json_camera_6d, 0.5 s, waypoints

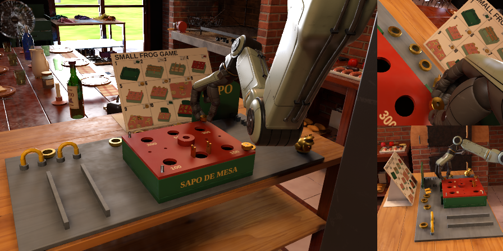R 54 -34 1115, -3 92 39, -75 -28 60, 19, tips 19 36 148, 31 75 150, 8 75 149, -13 50 70. Base. Camera 522, 3 -92 -39
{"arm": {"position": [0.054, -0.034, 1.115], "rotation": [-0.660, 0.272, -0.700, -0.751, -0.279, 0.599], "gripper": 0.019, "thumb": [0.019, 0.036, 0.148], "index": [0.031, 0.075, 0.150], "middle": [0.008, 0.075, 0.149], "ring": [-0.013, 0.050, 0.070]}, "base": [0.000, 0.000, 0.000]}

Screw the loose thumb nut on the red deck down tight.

{"arm": {"position": [0.054, -0.034, 1.115], "rotation": [-0.987, 0.034, -0.159, -0.159, -0.399, 0.903], "gripper": 0.004, "thumb": [0.021, 0.047, 0.146], "index": [0.030, 0.069, 0.148], "middle": [0.008, 0.070, 0.148], "ring": [-0.013, 0.051, 0.067]}, "base": [0.000, 0.000, 0.000]}
